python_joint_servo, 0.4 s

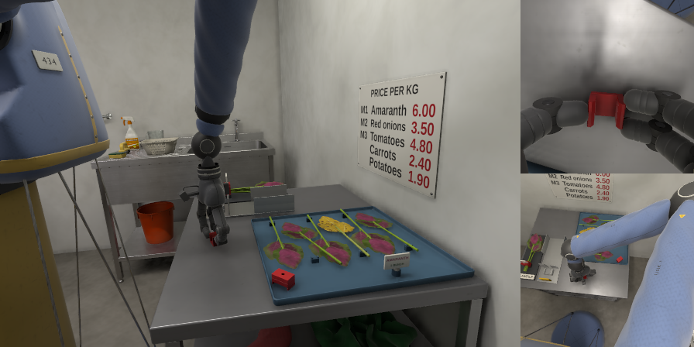R joints 94 20 -125 125 -59 -16 75, 502 -46 15, -1 0 -100, -42 91 1, 29, tips 0 -28 158, 15 24 160, -15 24 160. Torso joints 791. Base. Camera 614 -782 368, 3 97 -23, 100 -4 -6
arm.servo_j([1.639, 0.347, -2.189, 2.187, -1.030, -0.273, 1.305])
arm.gripper.move(0.029)
arm.move_thumb(0.000, -0.028, 0.158)
arm.move_index(0.015, 0.024, 0.160)
arm.move_middle(-0.015, 0.024, 0.160)
torso.move(0.791)
base.move(0.000, 0.000, 0.000)

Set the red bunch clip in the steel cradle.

arm.servo_j([1.669, 0.353, -2.169, 2.213, -1.049, -0.247, 1.327])
arm.gripper.move(0.014)
arm.move_thumb(0.000, -0.024, 0.157)
arm.move_index(0.015, 0.021, 0.158)
arm.move_middle(-0.015, 0.020, 0.159)
